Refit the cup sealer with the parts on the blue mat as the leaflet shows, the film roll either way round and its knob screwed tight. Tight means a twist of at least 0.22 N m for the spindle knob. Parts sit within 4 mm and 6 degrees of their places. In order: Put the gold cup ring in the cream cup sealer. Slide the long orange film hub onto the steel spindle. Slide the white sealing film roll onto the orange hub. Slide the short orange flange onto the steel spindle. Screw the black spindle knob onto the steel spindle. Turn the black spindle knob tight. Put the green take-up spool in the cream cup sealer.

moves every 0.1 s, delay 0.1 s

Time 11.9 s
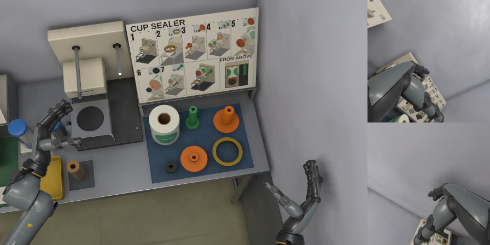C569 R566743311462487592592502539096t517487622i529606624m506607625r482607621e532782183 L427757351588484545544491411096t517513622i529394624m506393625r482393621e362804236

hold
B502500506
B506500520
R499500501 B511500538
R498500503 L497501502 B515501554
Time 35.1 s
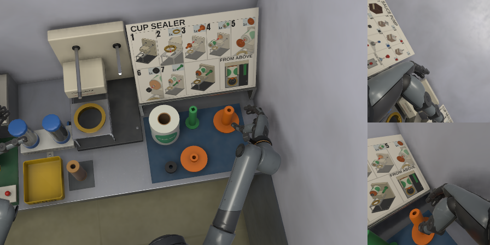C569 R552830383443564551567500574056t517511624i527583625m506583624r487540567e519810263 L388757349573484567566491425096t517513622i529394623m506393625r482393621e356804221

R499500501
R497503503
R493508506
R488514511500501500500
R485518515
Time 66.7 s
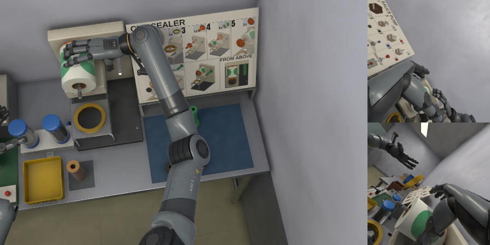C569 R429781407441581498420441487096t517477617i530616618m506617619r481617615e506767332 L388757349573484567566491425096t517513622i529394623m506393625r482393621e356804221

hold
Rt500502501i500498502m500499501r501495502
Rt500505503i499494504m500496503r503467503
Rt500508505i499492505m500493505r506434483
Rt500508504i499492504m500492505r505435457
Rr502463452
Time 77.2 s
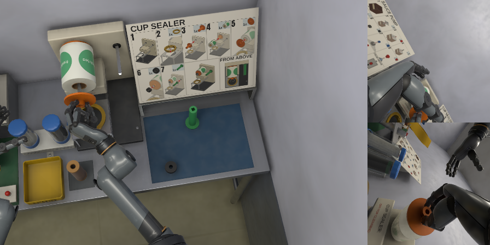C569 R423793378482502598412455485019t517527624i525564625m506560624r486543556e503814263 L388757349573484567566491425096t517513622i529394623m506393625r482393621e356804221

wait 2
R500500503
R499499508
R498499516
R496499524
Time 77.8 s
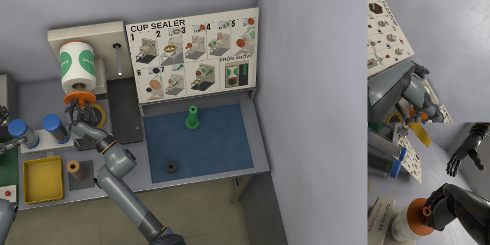C569 R423793379482502598412455485019t517527624i525564625m506560624r486543556e502815265 L388757349573484567566491425096t517513622i529394623m506393625r482393621e356804221

R496499524500500499500
R497499519
R499498512
R499498507
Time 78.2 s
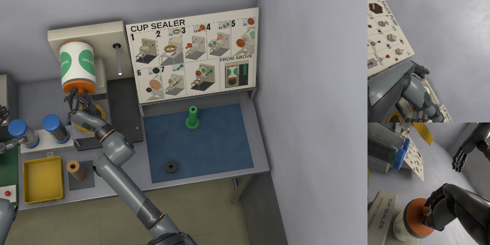C569 R421793389482502598411456485019t517527624i525564625m506560624r486543556e501814273 L388757349573484567566491425096t517513622i529394623m506393625r482393621e356804221

R499498504
hold
hold
R500501501500500500500t501517495i499490497m500497499
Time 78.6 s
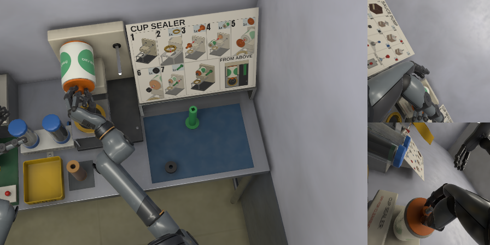C569 R421793390482502598411456485018t518527624i525564625m506559623r486543556e501814275 L388757349573484567566491425096t517513622i529394623m506393625r482393621e356804221

hold
hold
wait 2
R500500500
hold
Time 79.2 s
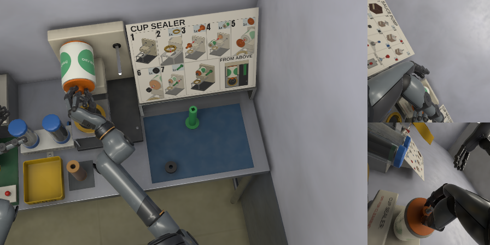C569 R421793390482502598411456485018t517527623i525564625m506559624r486543556e501814275 L388757349573484567566491425096t517513622i529394623m506393625r482393621e356804221

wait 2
Rt500511497i499493498m500498499
Rt500503500i500498500m500499500
Rt500499500i500501500m500501500
Rt500499500i500501500m500502500
Rt500499500i500502500m500502500
Rt500498500i500503500m500503500
Rt500494500i501507500m500510501r500499502
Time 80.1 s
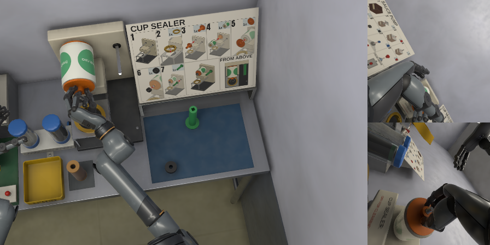C569 R421793390482502598411456485023t517524624i525566625m506562624r486543556e501814275 L388757349573484567566491425096t517513622i529394623m506393625r482393621e356804221

Rm500510501r500499505
R500500500t500497500m500508500r500499505
Rt500501500r500499505
Rt500501500r500499505
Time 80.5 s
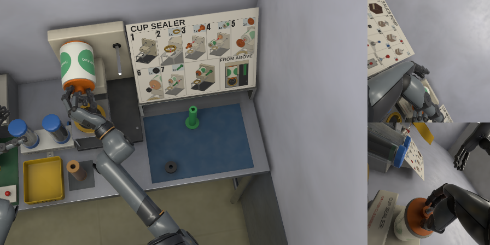C569 R421793390482502598411456485037t517519624i526573625m506572624r487542561e501814275 L388757349573484567566491425096t517513622i529394623m506393625r482393621e356804221

Rr500499504
R500500499r500499503
R501499496
R502498490
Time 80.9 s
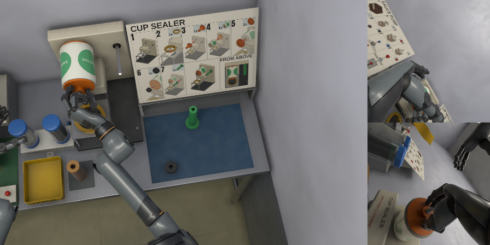C569 R421793390482502598411456485036t517520624i526573625m506573624r487540566e501814275 L388757349573484567566491425096t517513622i529394623m506393625r482393621e356804221

R503498481
R504498477501501500500
R504499480
R502499487
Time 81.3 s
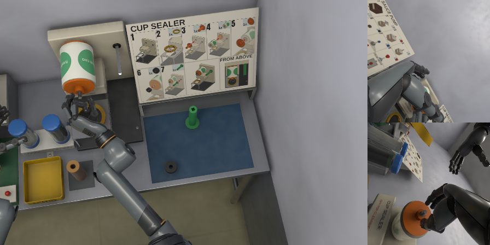C569 R422792382483502599411456486036t517520624i526573625m506573624r487540567e502814268 L388757349573484567566491425096t517513622i529394623m506393625r482393621e356804221

R501500494
hold
hold
hold
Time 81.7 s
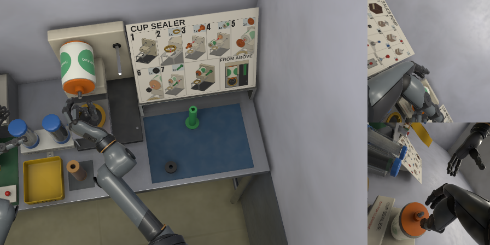C569 R423792380483501599411456486036t517520624i526573625m506573624r487540567e502815264 L388757349573484567566491425096t517513622i529394623m506393625r482393621e356804221

Ri500501500
Rt500495501i501507501m500494497
Rt500484502i502518502m500482485
Rt500474499i502523500m500473467
Rt500474497i502523497m500479462
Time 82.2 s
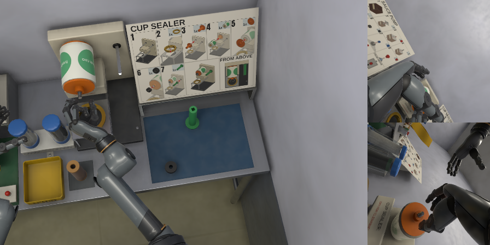C569 R423792380483501599411456486047t517509625i527587627m506559614r487540567e502815264 L388757349573484567566491425096t517513622i529394623m506393625r482393621e356804221

Rm500492473
Rm500499485
Rt500497499m500499492
Ri500501500
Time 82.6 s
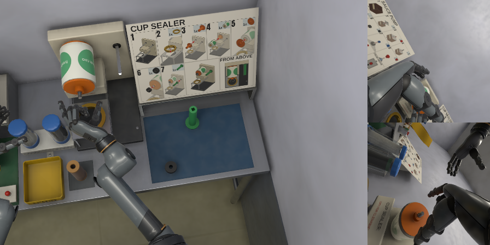C569 R423792380483501599411456486070t517488622i529605624m506545578r487540567e502815264 L388757349573484567566491425096t517513622i529394623m506393625r482393621e356804221

R501501500499500500500t500503501i499492501
R504504499497501500500t500509502i498485502
R509509498493503500500t500514502i498486501
R516516497487505500500i499489500
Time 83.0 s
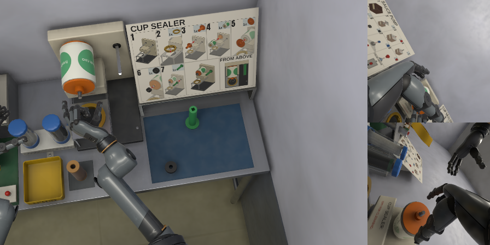C569 R424793379484505599411456488058t517493624i528593625m506543575r487540567e503814264 L388757349573484567566491425096t517513622i529394623m506393625r482393621e356804221

R523523496481507500500t500510500i500497500
R529529495476509500500t500508500i500497500
R532533495474510500500t500499500i500498500
R534534496473510500500t500498500i500501500e507498491
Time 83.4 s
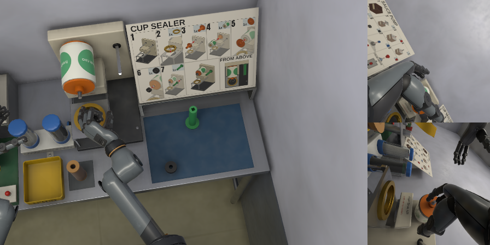C569 R435805378495534594411456511042t517506624i527587625m506543575r487540567e503814257 L388757349573484567566491425096t517513622i529394623m506393625r482393621e356804221

R535534496472509501500t500502500i500498500e522497503
R537533495471509502500t500502500e537494513
R538531494472509502500e537492515
R539530492472508503500t500501500
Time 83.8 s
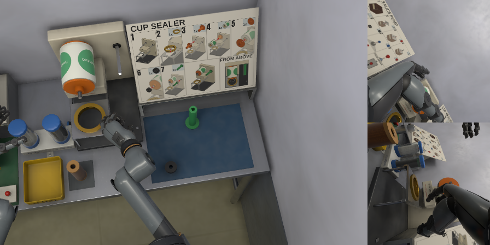C569 R451821375505569572415465540042t517506624i527585625m506543575r487540567e511813257 L388757349573484567566491425096t517513622i529394623m506393625r482393621e356805221

R540528488472508503500
R542525483472507504500
R544521478472506504500t500501500
R545516471474505505500
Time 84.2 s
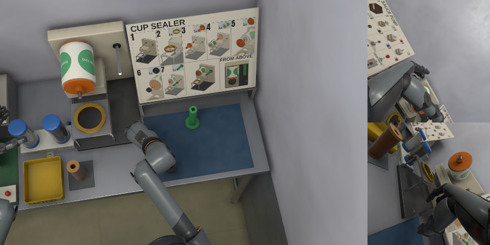C569 R469834368507592538422481560041t517506624i527584625m506543575r487540567e524809259 L387757349573484567566491425096t517513622i529394623m506393625r482393621e355804221

R543511467477504505500t500501500
R538506467481503504500t500499500e519486482
R530502471485502504500t500504500i499494500m500500499r500500499
R520500479490502503500t500500499i500500499m500501500r500500501
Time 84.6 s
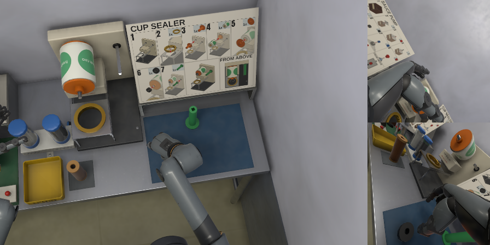C569 R486839353502600507427497568040t517507624i527584625m506543575r487540567e534802254 L388757349573484566566491425096t517513622i529394623m506393625r482393621e355804221

R512499488495501501500t500501500i500498500r500500499
R506500495498500500500i500503500m500500501r500500501
hold
hold
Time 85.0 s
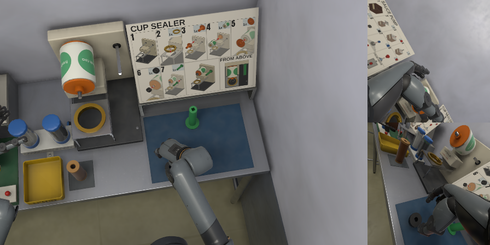C569 R491839348500600500427500569039t517508624i527583625m506544575r487540567e537799250 L388757349573484567566491425096t517513622i529394623m506393625r482393621e356804221

hold
R500503501r500500499
R500508501
R500516501
R500523501
